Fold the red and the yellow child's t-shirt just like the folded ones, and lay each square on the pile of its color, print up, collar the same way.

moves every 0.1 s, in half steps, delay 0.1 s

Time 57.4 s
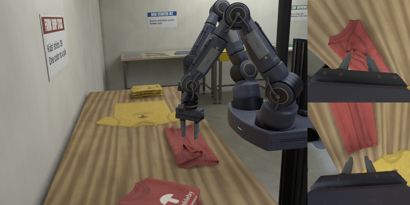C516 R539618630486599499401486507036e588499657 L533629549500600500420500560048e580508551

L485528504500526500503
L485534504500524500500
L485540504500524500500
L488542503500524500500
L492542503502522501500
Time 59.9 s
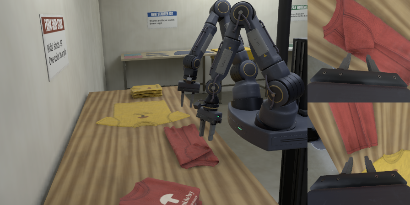C516 R539619630486599499401487507036e588499657 L553635563485599494446497584047e592505566

L487464514501510492500
L483462514501510492500
L480464515501510492500
L481470513502508495497
L483476510502506496500
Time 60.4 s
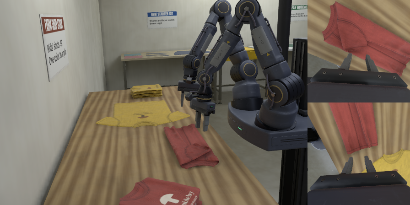C516 R539618630486599499401486507036e588499657 L548626567492600497453499588040e596502561

L486482507502504496500
L492488503
L497494501500502500500
hold
hold
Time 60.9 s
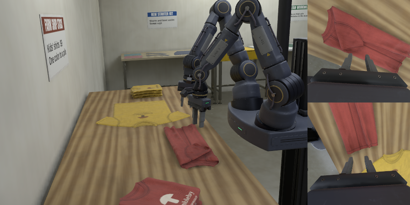C516 R539618630486599499401486507036e588499657 L546622568494600497456499590040e596501559

R504500500500504500500 L497500501
R506500501498508499500 L494500504501502498500
R509500500497514501500 L487500510501504498500
R509500500497520501500 L483500514501506498500
R511500500498524499500 L478500521502506496500
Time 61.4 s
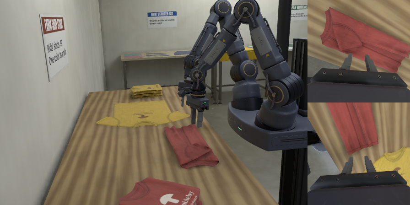C516 R540619630486599499402487514036e589499657 L543622570494600498458500591040e594502559

R511500500496528498500 L474500523502508496497e480514515
R511502500496528498500 L473500525502508496500
R512504499496530498497 L474498528502508496500
R512506499496530498500 L475498531502508496500
R511506500496530498500 L475500531501508498500
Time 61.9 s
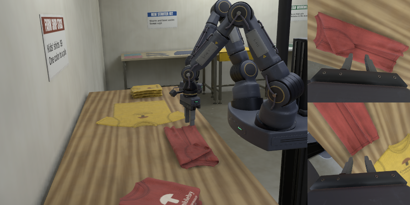C516 R542620630487599499409489539036e589499656 L536623576498600499464500593037e589505562

R511506500496528498500 L476500533501508498500
R511506500496528498500 L477500536502508496500
R510508498498528499500 L477500536502508496497
R508508497498530499500 L479502537502508496500
R508510497496530498500 L478500539501508498500
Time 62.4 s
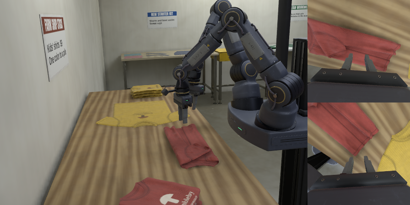C516 R545622630488599500423491563033e588498654 L529623586501600500472501596037e583511567

R507510499496530498497 L479500541501508498496e483524523
R507510499496528498500 L479500541502508496500e482526525
R505510498496528498500 L480502539502508496500
R505512498496528500500 L482502540502508496500
R504512495497530501500 L480502544502508496500
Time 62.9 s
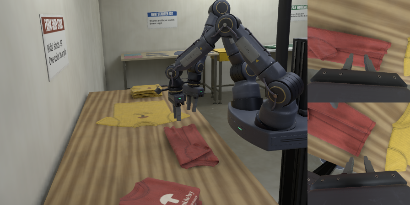C516 R546625630490599499440495580030e586499652 L524624596504600500478501598033e579516571

R504514495498530499500 L481506546502506496500
R504518495498528499500 L483512547501506498497
R503522497496528500500 L484522550501506498500
R503526497496528500500 L484530554502506496500
R502530496498530499500 L485538557502506496500
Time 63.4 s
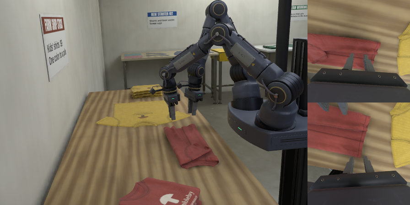C516 R546630630489599499463497593030e581500647 L519627609507600500484501599030e574524577

R502532496498528499500 L486542555502506496500e478562534
R502530496497526501500 L487542553503506499500e483562534
R502528496497524501500 L490538546503504499500
R502522496498518499500 L494528537
R502514496498512499500 L497520525501502498500
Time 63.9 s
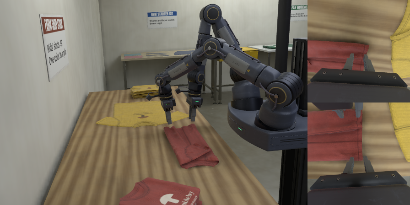C516 R546638629490599499486499599030e573504639 L516638623510599501488500599030e568540585

R502506496 L499508513
hold
R503498499
hold
hold
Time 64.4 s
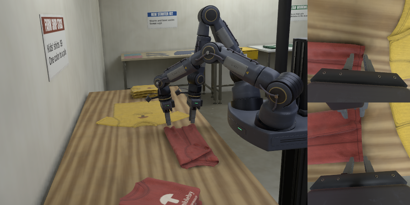C516 R546639629490599499489500599030e570505637 L515640625511599501489500599030e567544586

hold
R502498496
L501496498
R503498497
hold
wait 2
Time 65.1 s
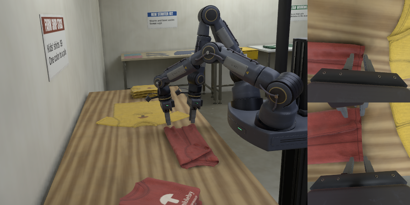C516 R546639629490599499489500599030e570505637 L515639625511599501489500599030e567544586

R501502498 L503502497
R502506496 L503506497
R502512496 L503510499
R502514496 L501514498
R502518496 L501518498
R502520496 L503520497
